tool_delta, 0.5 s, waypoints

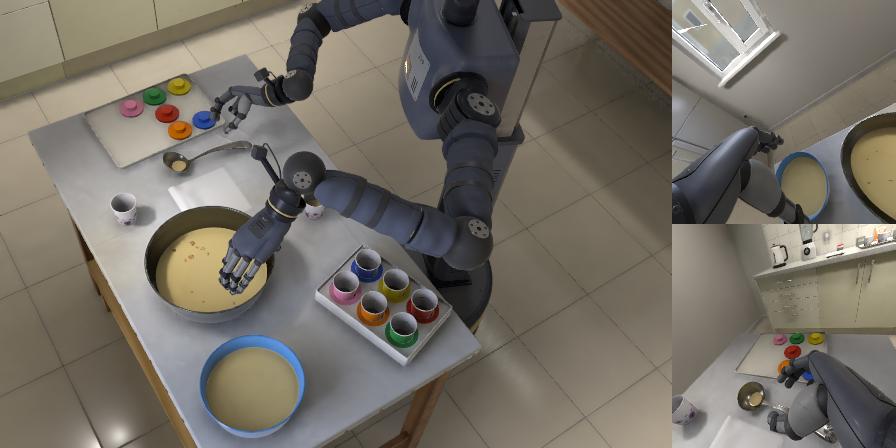R -177 1393 1323, -58 66 -47, -58 7 81, 40, tips 15 18 124, 24 73 125, 6 74 125, -10 40 66, -21 39 59. L -67 1185 775, 0 100 0, 76 0 65, 96, tips 15 12 123, 21 -106 124, 4 -106 125, -13 -107 122, -28 -104 102. Base. Camera 1522, 6 80 59, 100 -8 0

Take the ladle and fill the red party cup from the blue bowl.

R453507537477502520496t500503500i500499500m500499500r500500500l500500500 B500500500
